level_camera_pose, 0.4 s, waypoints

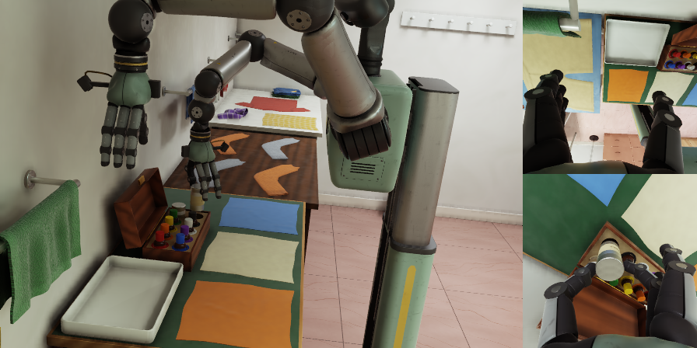R -144 584 1522, 0 100 -1, 61 0 -79, 36, tips 0 -28 145, 23 78 145, 0 26 146, -23 77 145. L -223 310 989, 0 100 0, 9 0 100, 126, tips 0 76 145, 23 -74 147, 0 -74 147, -23 -74 147. Base. Camera 733, 3 33 94, 100 -8 0
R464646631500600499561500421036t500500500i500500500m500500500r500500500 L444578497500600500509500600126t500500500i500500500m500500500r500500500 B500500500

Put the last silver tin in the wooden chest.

R464650630500600499561499421021t500514496m500479493
